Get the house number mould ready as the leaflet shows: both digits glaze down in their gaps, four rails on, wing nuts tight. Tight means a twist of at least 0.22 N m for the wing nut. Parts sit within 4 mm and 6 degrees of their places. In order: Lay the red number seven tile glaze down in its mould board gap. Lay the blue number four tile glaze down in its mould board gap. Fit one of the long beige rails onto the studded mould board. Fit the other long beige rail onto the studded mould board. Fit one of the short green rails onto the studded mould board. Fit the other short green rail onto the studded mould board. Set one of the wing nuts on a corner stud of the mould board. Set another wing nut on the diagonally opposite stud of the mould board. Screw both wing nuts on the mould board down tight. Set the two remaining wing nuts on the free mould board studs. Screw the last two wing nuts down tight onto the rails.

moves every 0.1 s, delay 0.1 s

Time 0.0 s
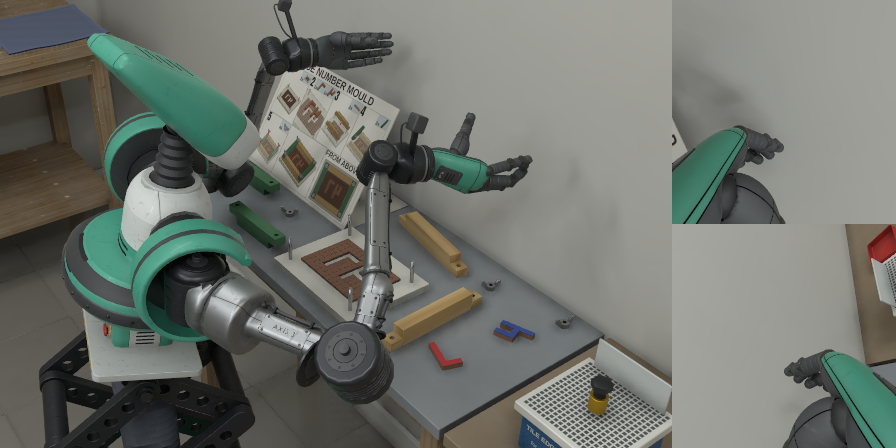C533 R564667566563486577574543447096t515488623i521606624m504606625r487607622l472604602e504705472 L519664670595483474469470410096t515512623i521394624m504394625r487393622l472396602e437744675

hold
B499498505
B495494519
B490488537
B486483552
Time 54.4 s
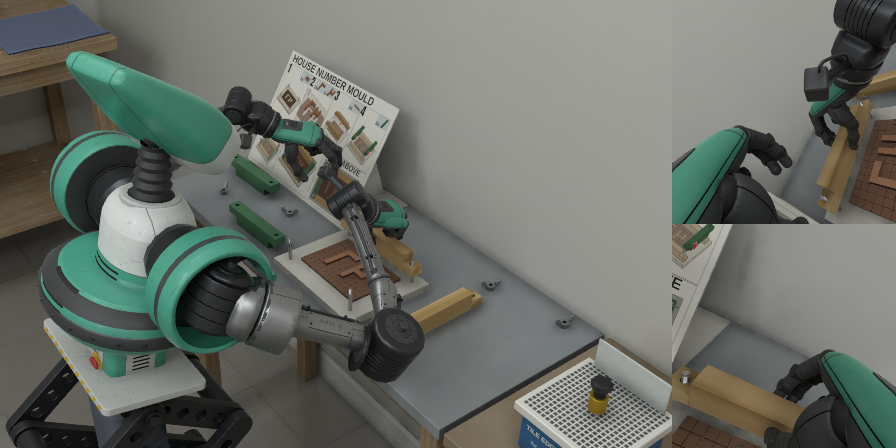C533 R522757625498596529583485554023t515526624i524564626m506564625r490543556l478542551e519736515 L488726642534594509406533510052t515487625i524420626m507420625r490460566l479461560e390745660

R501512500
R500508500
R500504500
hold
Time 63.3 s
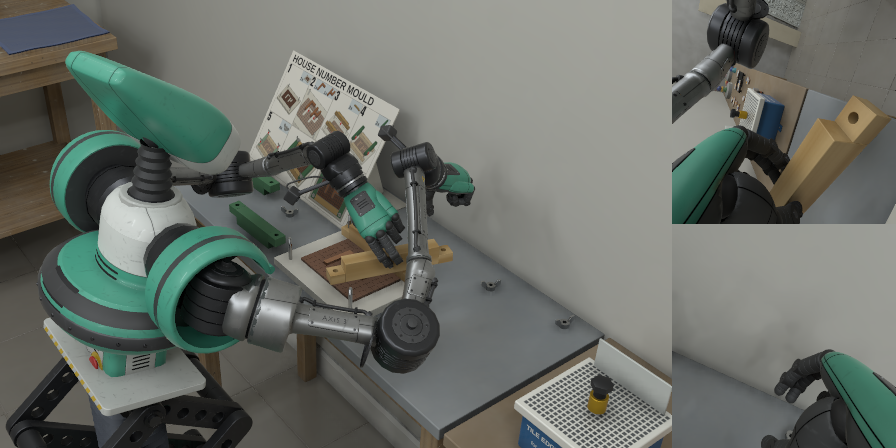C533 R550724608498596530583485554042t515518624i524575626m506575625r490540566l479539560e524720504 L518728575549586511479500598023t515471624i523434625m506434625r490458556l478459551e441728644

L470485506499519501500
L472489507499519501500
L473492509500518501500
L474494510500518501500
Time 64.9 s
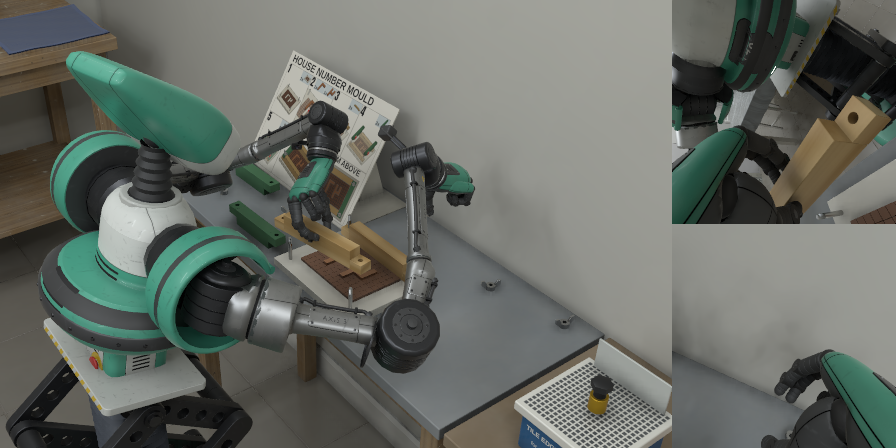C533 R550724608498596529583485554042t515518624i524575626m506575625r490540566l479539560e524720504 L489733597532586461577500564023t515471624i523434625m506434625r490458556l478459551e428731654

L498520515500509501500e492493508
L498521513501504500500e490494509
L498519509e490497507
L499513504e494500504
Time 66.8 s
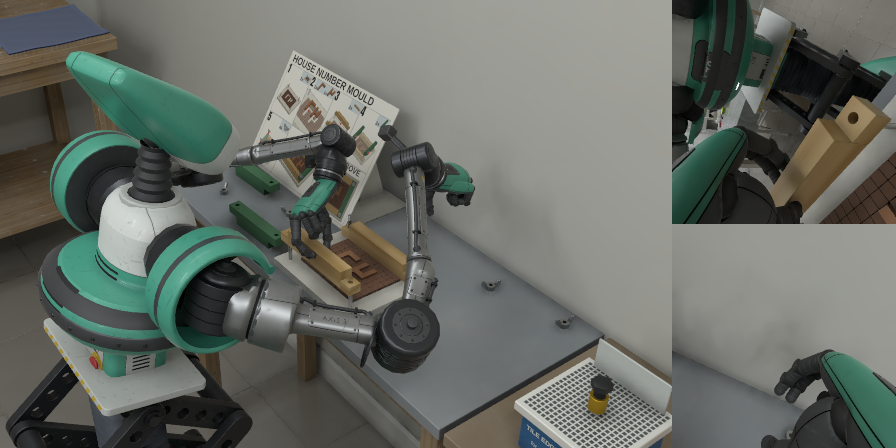C533 R550724608498596529583485554042t515518624i524575626m506575625r490540566l479539560e524720504 L488748603527587459583501556023t515471624i523434625m506434625r490458556l478459551e424730657

L500507500
L500506500
L499503500
L499501500
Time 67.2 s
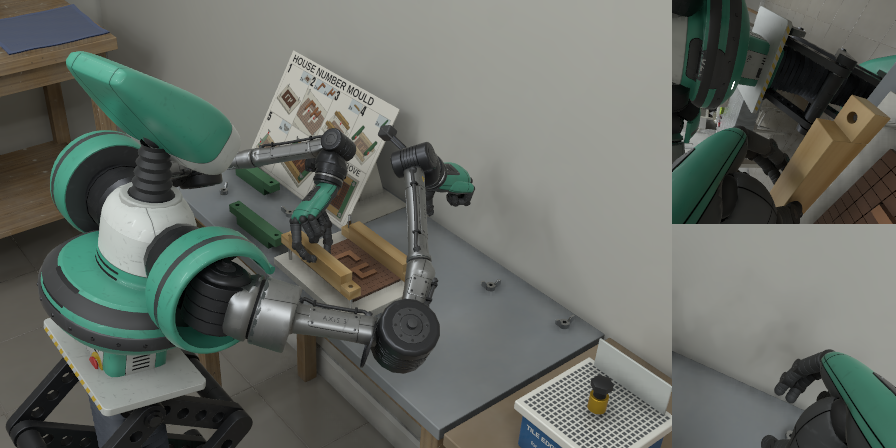C533 R550724608498596529583485554042t515518624i524575626m506575625r490540566l479539560e524720504 L488751603527587459583501556023t515471624i523434625m506434625r490458556l478459551e423731657

hold
hold
L500506499
L499513499
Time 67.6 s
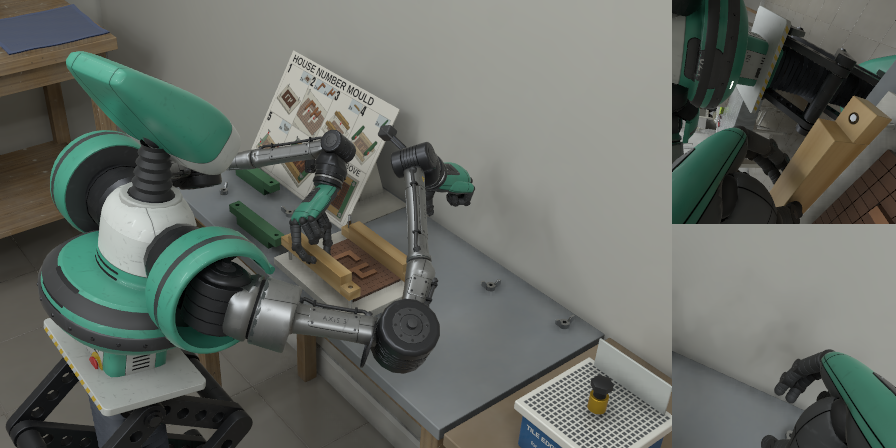C533 R550724608498596529583485554042t515518624i524575626m506575625r490540566l479539560e524720504 L488751603527587459583501556023t515471624i523434625m506434625r490458556l478459551e423732657

L499517499
L499516500
L499513500
L499509500
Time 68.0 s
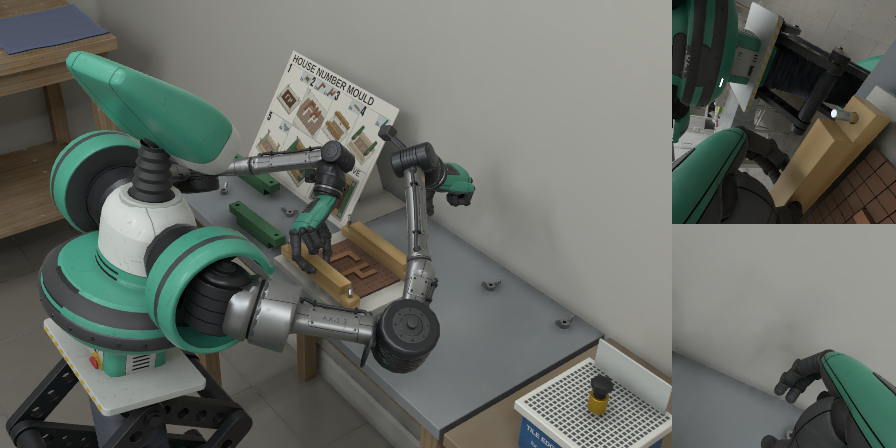C533 R550724608498596529583485554042t515518624i524575626m506575625r490540566l479539560e524720504 L488758603527587459583501556023t515471624i523434625m506434625r490458556l478459551e421735656

Lt500479494i499512497m500510497r500499500
hold
L500500499
hold
Rt500499500i500501500m500501500 Lt501484495i499508497m500507497
L500501499t500495498i500503499m500503499
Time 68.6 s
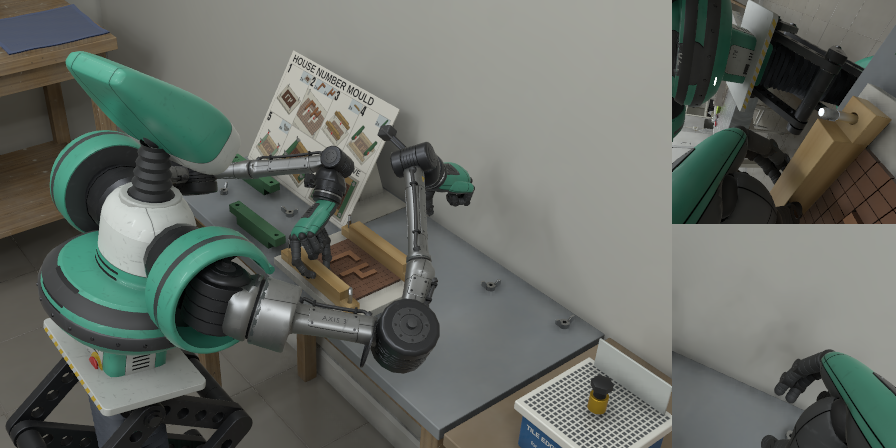C533 R550724608498596529583485554043t515518624i524576626m506576625r490540566l479539560e524720504 L488760603527587459582501557024t515473624i524434625m506434625r490457556l478459551e421735656

Lt500501500i500499500m500499500
L500501500t500501500i500499500
Lt500501500i500498500m500498500
Lt500502500i500497500m500497500
Lt500506500i500494500m500494500r500501501l500501501
Lt500510500i500492500m500491500r500500503l501502503
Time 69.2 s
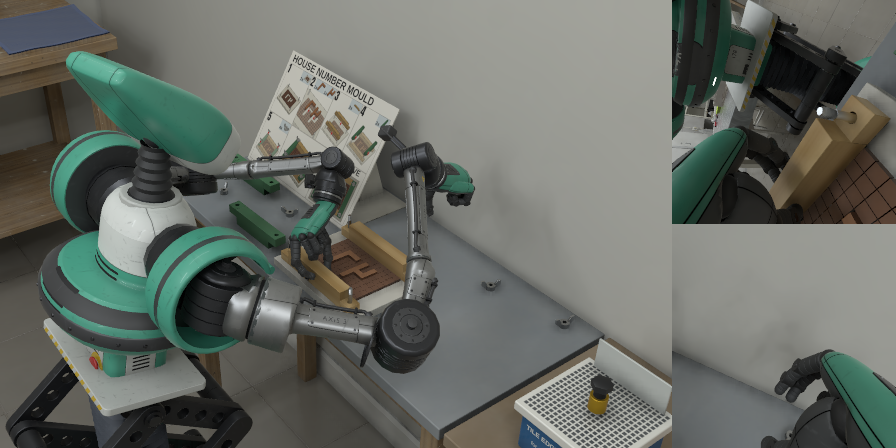C533 R550724608498596529583485554043t515518624i524576626m506576625r490540566l479539560e524720504 L488760603527587459583501556029t514475624i524431625m506431625r490457556l478459551e421736656

Lt500508500m500494500r500502506l500502505
Lr500501503
Lr500503504l500500502
Lt501500500r500502504l501500502
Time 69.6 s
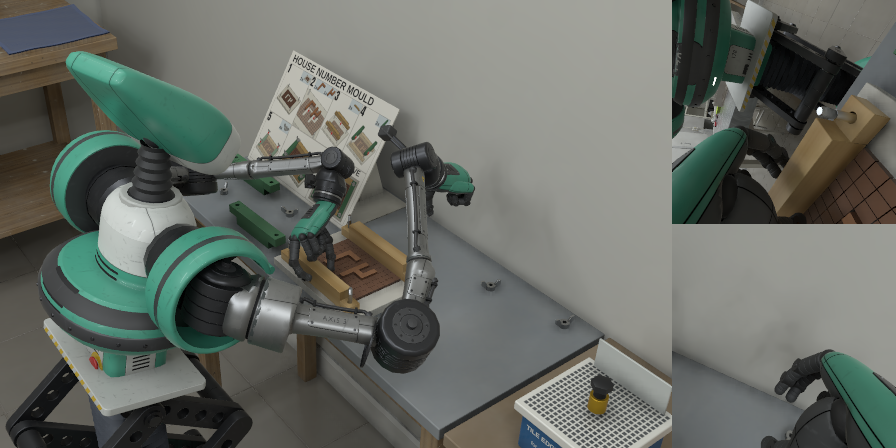C533 R550724608498596529583485554043t515518624i524576626m506576625r490540566l479539560e524720504 L488760603527587459583501556045t514483624i524424625m506424625r490459561l478461556e421735656

hold
hold
L500497500r500499501l500500502
L500487500r500499501
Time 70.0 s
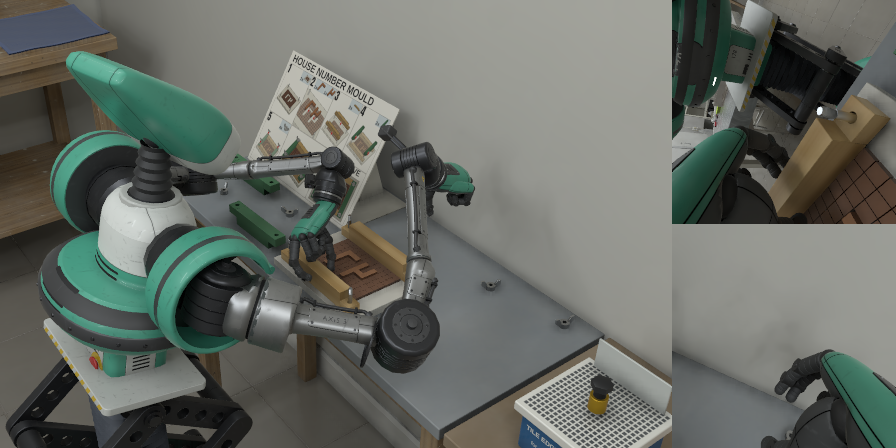C533 R550724608498596529583485554043t515518624i524576626m506576625r490540566l479539560e524720504 L488760603527587459583501556045t515483624i524423625m506424625r490461565l479461557e421735656

L499476501500499500500r500499501l500500502
L497475505502494502500e498487507
L496479509503489504500
L496486509504485505500
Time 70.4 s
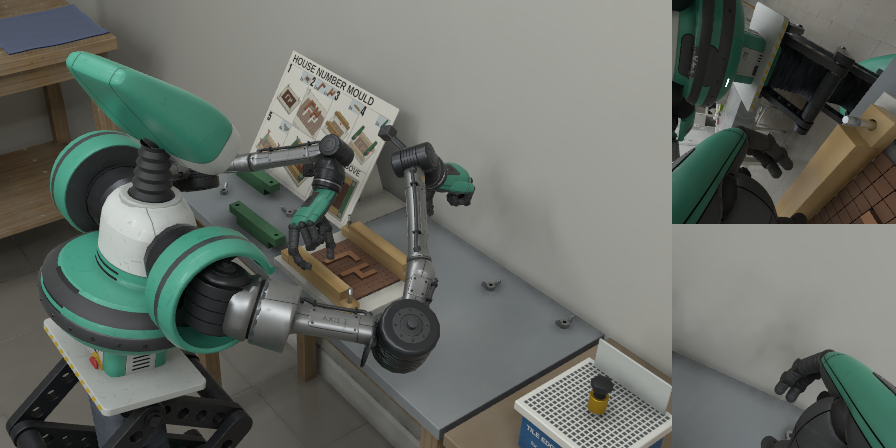C533 R550724608498596530583485554043t515518624i524576626m506576625r490540566l479539560e524720504 L487751605528588462579502561045t515483624i524423625m506424625r490460566l479461559e421731659

L496491508504483505500
L496494508504483506500
L496494508504483506500
L497494508504483506500
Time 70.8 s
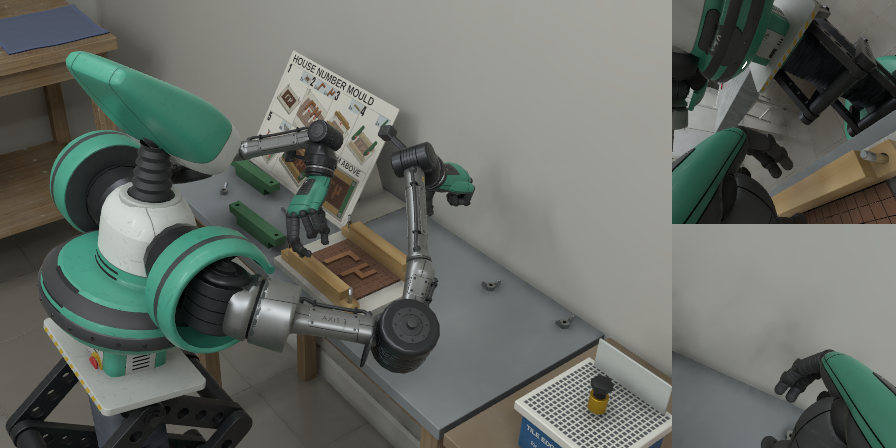C533 R550724608498596529583485554043t515518624i524576626m506576625r490540566l479539560e524720504 L486748609528593475561503579045t515483624i524423625m506424625r490460566l479461559e416729662

L496494509504483506500
L496494510504482505500
L496495511504482505500e487491508
L495495511504483506500
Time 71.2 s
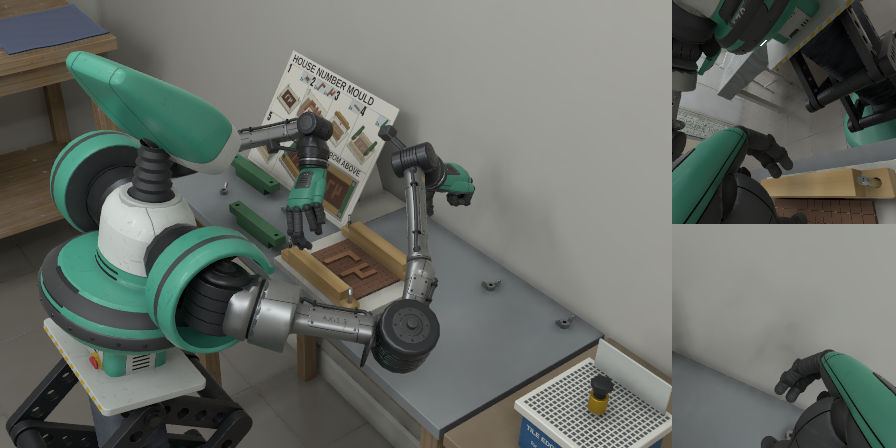C533 R550724608498596529583485554043t515518624i524576626m506576625r490540566l479539560e524720504 L484745613525596488538502593045t515483624i524423625m506424625r490460566l479461559e411726665

L495495512503483506500
L495495513503482505500
L495496513503482505500
L495496514503482505500
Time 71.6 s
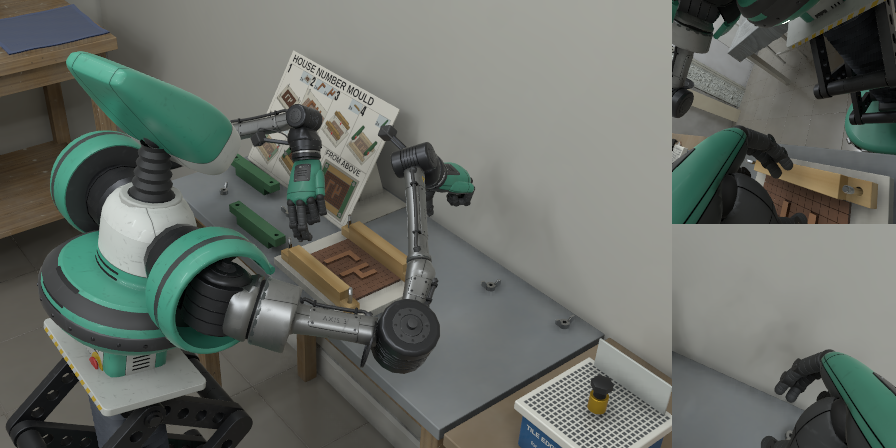C533 R550724608498596529583485554043t515518624i524576626m506576625r490540566l479539560e524720504 L482744619518598499512499599045t515483624i524423625m506424625r490460566l479461559e405723667

L495496515503482505500
L494497515504483505500
L494497516504483505500
L494497517503482505500
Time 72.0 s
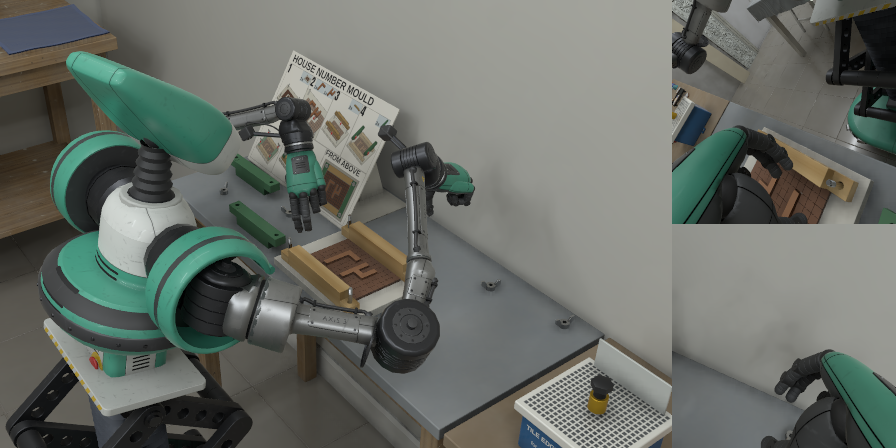C533 R550724608498596529583485554043t515518624i524576626m506576625r490540566l479539560e524720504 L479742626510599508486493599045t515483624i524423625m506424625r490460566l479461559e399721669

L494497518503482504500e484491504
L493498518503482504500e484490503
L493498518503482504500
L493498519503482503500
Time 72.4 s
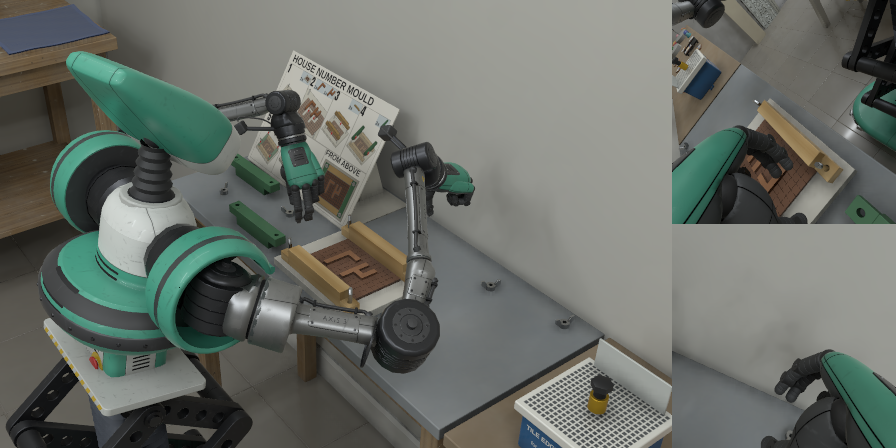C533 R550724608498596530583485554043t515518624i524576626m506576625r490540566l479539560e524720504 L476742634500599514460487591045t515483624i524423625m506424625r490460566l479461559e393717670

L493498520503482503500
L492498521503481503500
L492499521504481502500
L492499521504482502500
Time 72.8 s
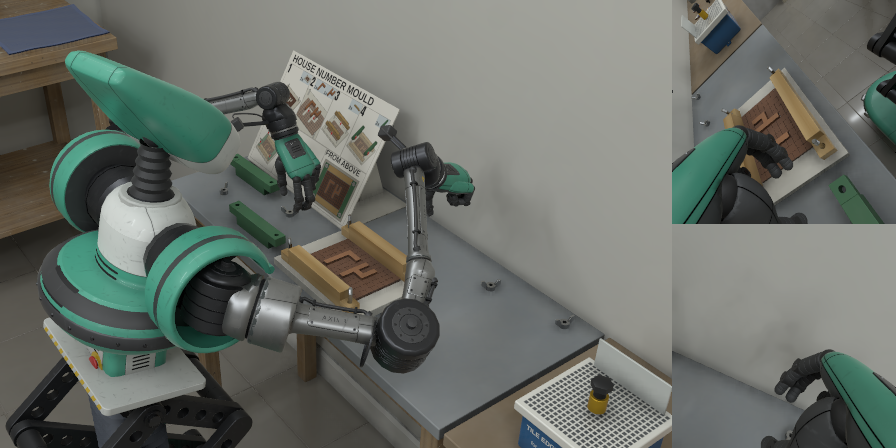C533 R550724608498596529583485554043t515518624i524576626m506576625r490540566l479539560e524720504 L473741643492598517437481575045t515483624i524423625m506424625r490460566l479461559e386715671

L492499522503482502500
L491499523503482502500
R498500501 L491500523504482501500
R488503505499499500500 L491500524504482500500
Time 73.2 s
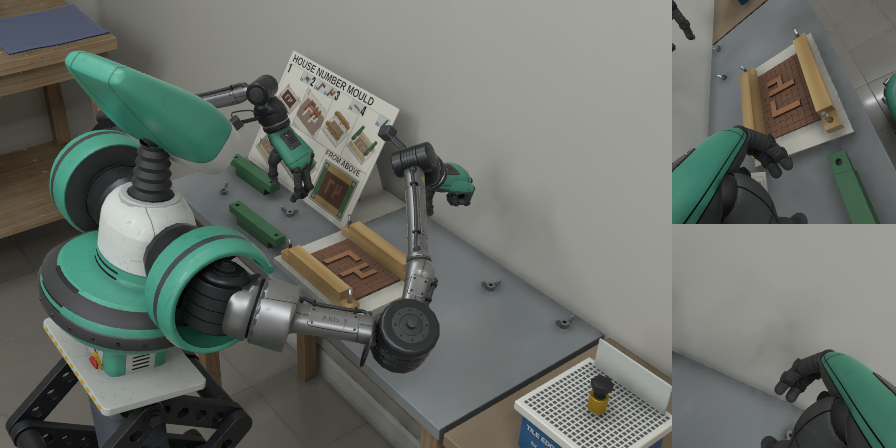C533 R550724608498596529583485554043t515518624i524576626m506576625r490540566l479539560e524720504 L469741653484597519419476554045t515483624i524423625m506424625r490460566l479461559e380713671

R477507510 L491501524504482500500
R465510516499499501500 L490501525504482500500
R457511521499499502500 L490501526505482499500
R453511523499499502500 L489501526505482498500
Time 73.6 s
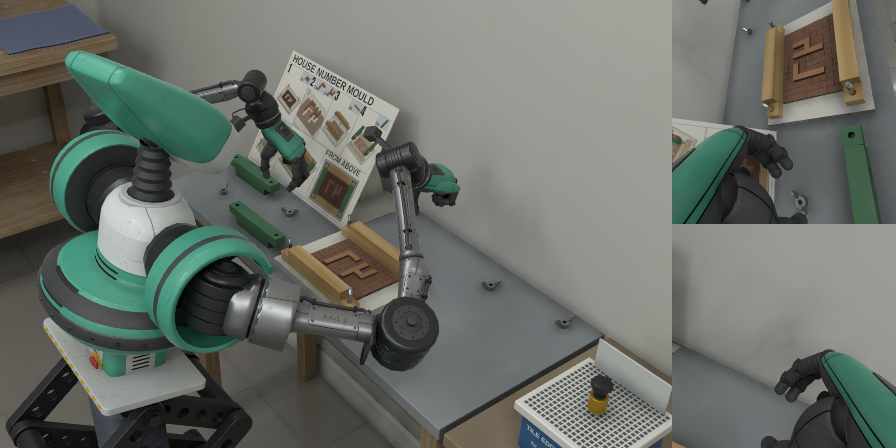C533 R539728613497596528582487555043t515518624i524576626m506576625r490540566l479539560e524722510 L465741664479596519408474529045t515483624i524423625m506424625r490460566l479461559e373711670

R452511523 L489502526505482498500
R451511522499499501500e496503529 L489502527505482497500
R451511522499499502500e495502531 L489503527505482496500
R451511523499499502500e492503534 L488503527506482496500
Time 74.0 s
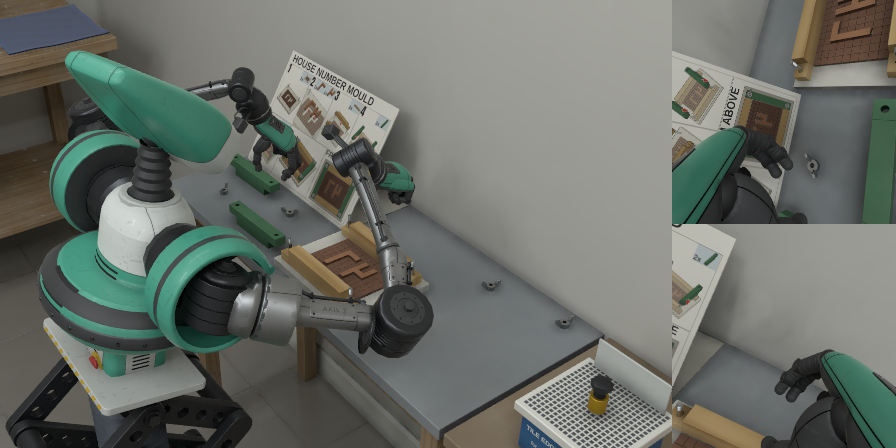C533 R518733623494596527582489556043t515518624i524576626m506576625r490540566l479539560e522724523 L461742675478595520403477500045t515483624i524423625m506424625r490460566l479461559e366710668

R451511523499499501500e489504535 L488503528506483495500
R452511523499499501500e487503535 L488504528506484494500
R452511523499499502500 L488505528506484493500
R451511523499499502500 L488506528507484492500
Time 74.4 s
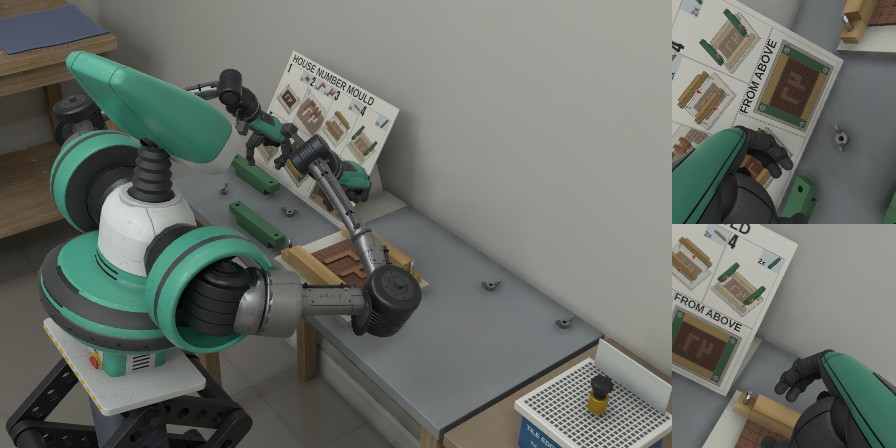C533 R497738634492596525581492557043t515518624i524576626m506576625r490540566l479539560e516726538 L456744688480595522405486474045t515483624i524423625m506424625r490460566l479461559e358708665

R451512522499498502500 L487506528507485490500
R452513522 L487507528507487489500
R453513522499499501500e476501532 L487509527507488488500
R456514521499499502500e479493528 L487512525506489487500
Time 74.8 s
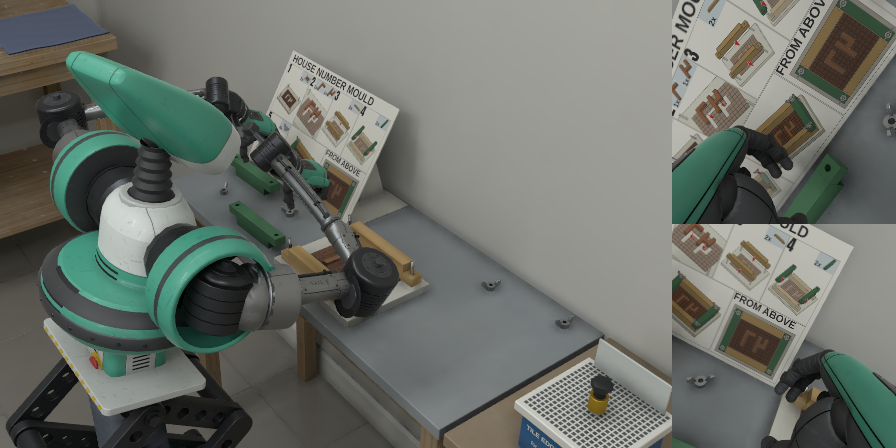C533 R476744644489597524580494559043t515518624i524576626m506576625r490540566l479539560e506727553 L451747700489595528412504453045t515483624i524423625m506424625r490460566l479461559e350704661

R460514519499499502500e485482524 L488513523505491486500
R466513515499498502500e489477519 L492513517503495491500
R473514512499498502500e491479515 L495514510
R483514509500499502500e494484509 L498508505
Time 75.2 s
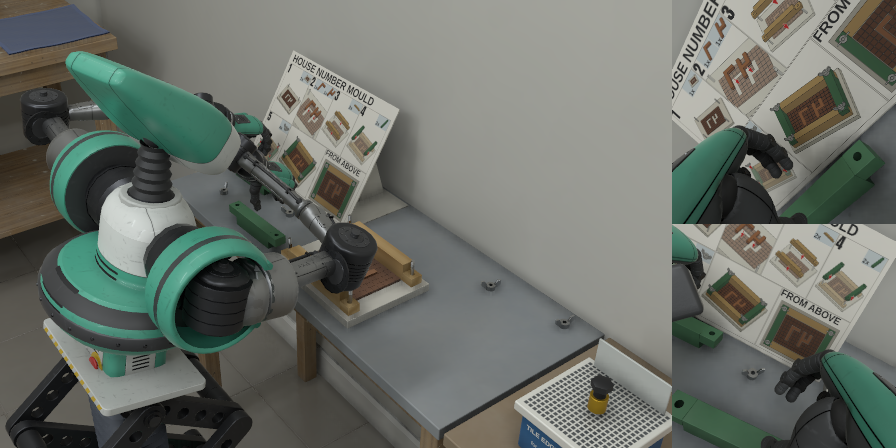C533 R459750651487597521579498561043t515518624i524576626m506576625r490540566l479539560e500719562 L447753709501595532419520444045t515483624i524423625m506424625r490460566l479461559e346702658

R490513505499499502500e497489505
R495507502e499494502
Re500498500 L500500499
hold
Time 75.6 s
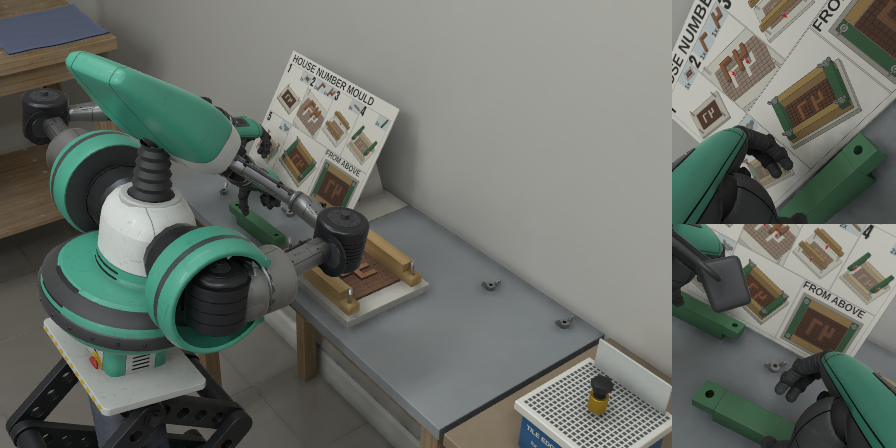C533 R455754654484597520579500562043t515518624i524576626m506576625r490540566l479539560e499716564 L447754710500595532419519444045t515483624i524423625m506424625r490460566l479461559e346702658

hold
R499508500 L501508500
R499516501 L502516499
R499519502 L502519499
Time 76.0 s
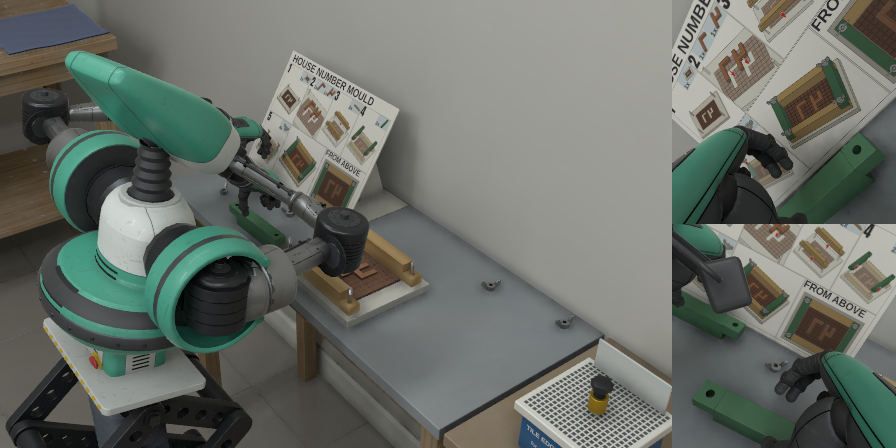C533 R455757654484597520579500562043t515518624i524576626m506576625r490540566l479539560e499718564 L447757710500595533419519444045t515483624i524423625m506424625r490460566l479461559e346702659

R500517501 L501517500
R500513500 L500513500
R500510499 L499509499
L500505499
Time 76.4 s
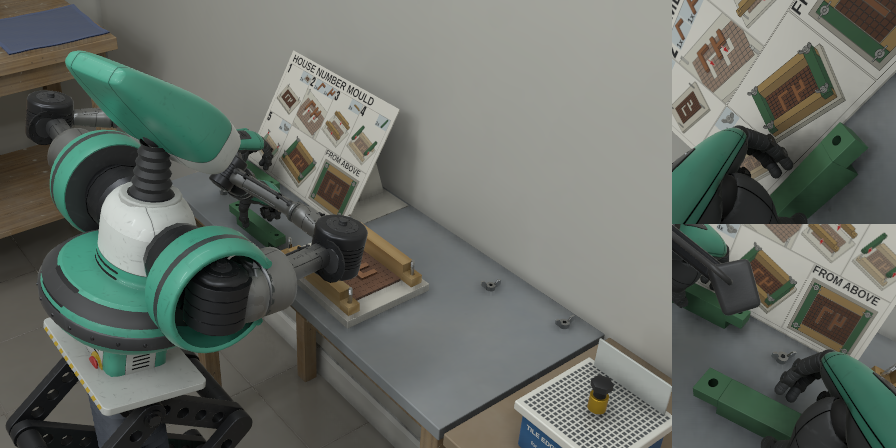C533 R455763654484597520578500562043t515518624i524576626m506576625r490540566l479539560e498721564 L448764710500595532419519444045t515483624i524423625m506424625r490460566l479461559e347703659

R500501500
hold
hold
Rt500503500i500497500m500497500 Lt500497500i500503500m500502500
Rt500505500i500494500m500495500 Lt500495500i500505500m500505500
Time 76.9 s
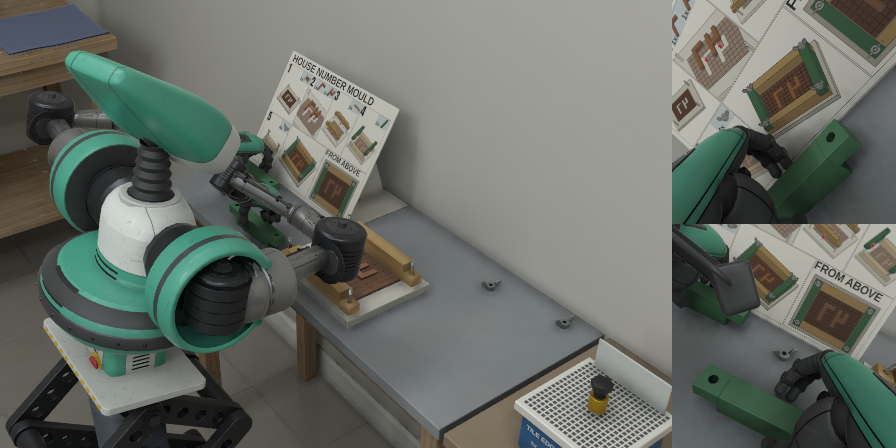C533 R455764654484597520579500562043t515518624i524576626m506576625r490540566l479539560e498721564 L448765710500595532419520444044t515483624i524424625m506424625r490460566l479461559e347704660

Rt500505500m500495500
Rt500505500i500494500m500495500 Lt500496500i500505500m500505500
Rt500504500i500494500m500495500 Lt500496500i500505500m500505500
Rt500504500i500494500m500495500 Li500505500
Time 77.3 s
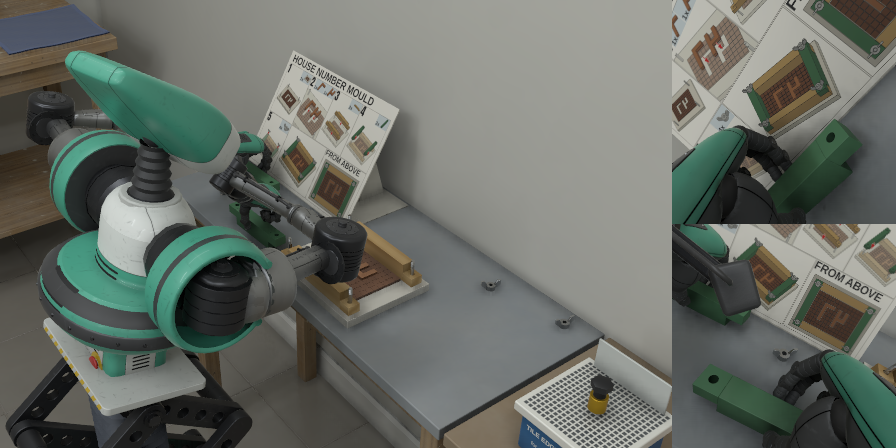C533 R455764654484597520579500562030t515524624i524568626m506569625r490540566l479539560e498721564 L448765710500595532419520444032t515477624i524430625m506430625r490460566l479461559e347704660

Rt500504500i500494500m500495500 Lt500496500i500505500m500504500
Rt500501500i500499500m500495500 Lt500496500i500505500m500505500
Rt500499500m500495500 Lt500496500i500505500
Rt500507499i499495499m500498499 Lt500497499i499502499m500501499
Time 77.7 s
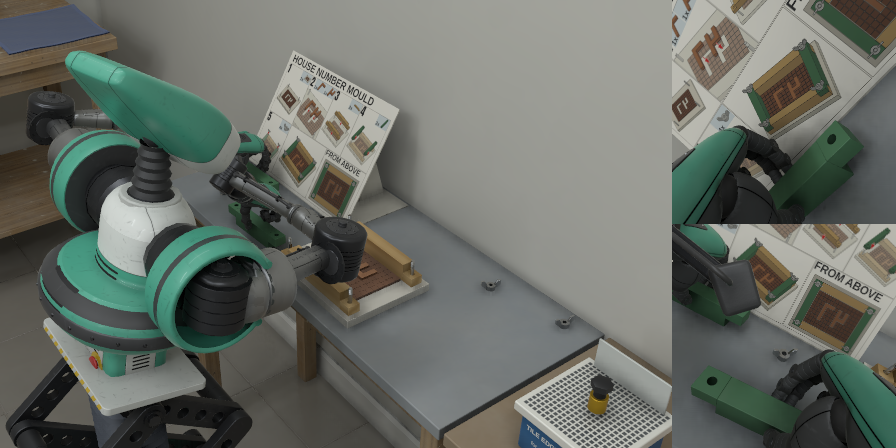C533 R455764654484597520579500562026t515524625i524565626m506565626r490540566l479539560e498721564 L448764710500595533419520444026t515475625i524435626m506434626r490460566l479461559e347704660

Rt501516496i499491497m500495497r500500498l500500498 Lt501488497i499505498m500504498r500500498l500500498
Rt502525493i498488497m500492496r500500497 Lt502479494i498509497m500508496r500500497
Rt502525492i498488496m499490496l501500497 Lt502477493i498511497m500510496l501500497
Ri498487496r500500497 Li498512497r500500497
